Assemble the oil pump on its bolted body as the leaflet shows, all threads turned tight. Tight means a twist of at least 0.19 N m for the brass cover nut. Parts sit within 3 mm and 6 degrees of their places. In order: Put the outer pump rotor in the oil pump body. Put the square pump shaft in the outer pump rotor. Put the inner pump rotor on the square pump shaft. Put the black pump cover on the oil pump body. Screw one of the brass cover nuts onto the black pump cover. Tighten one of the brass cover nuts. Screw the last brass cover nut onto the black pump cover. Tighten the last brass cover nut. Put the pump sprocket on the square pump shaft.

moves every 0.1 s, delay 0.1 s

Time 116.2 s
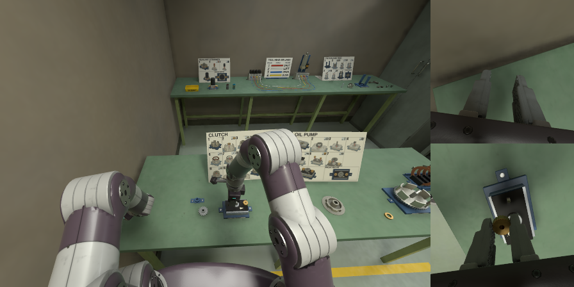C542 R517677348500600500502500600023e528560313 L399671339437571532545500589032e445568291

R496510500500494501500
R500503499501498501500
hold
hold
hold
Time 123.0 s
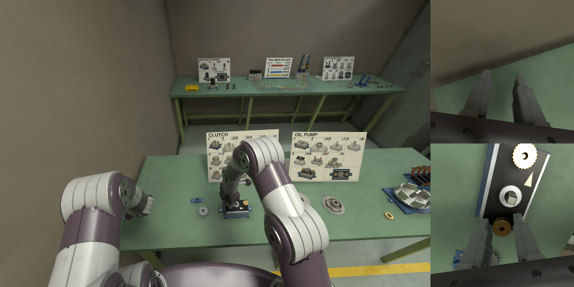C542 R515688351501600499557499418031e526569319 L399671339437571532545500589032e444568291

R500499499499444500500
R501499500500444501500
R501499500500452501483
R501499499500490500500
R500499499501531500500
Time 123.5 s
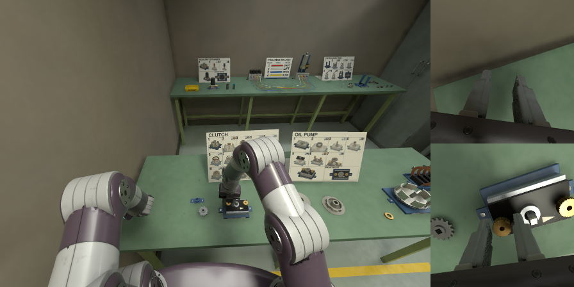C542 R515688351501600499600499494031e526570319 L399671339437571532545500589032e444568291

R500499499501552500500
R501500499500556500500
R501500499500556500500
R501500499500556500500
R501500499500556500500
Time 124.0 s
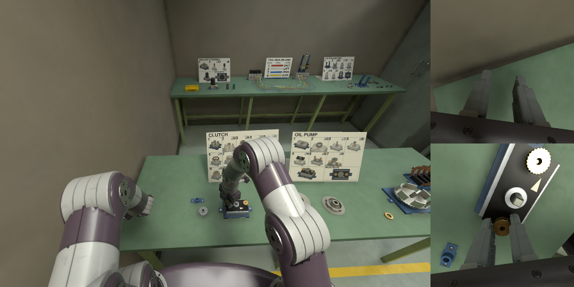C542 R515688351501600499555499416024e526570319 L399671339437571532545500589032e445568291

R500500499500556500500
R500500499500556500500
R500500499500556500500
R500500499500556500500
R500500499500556500500
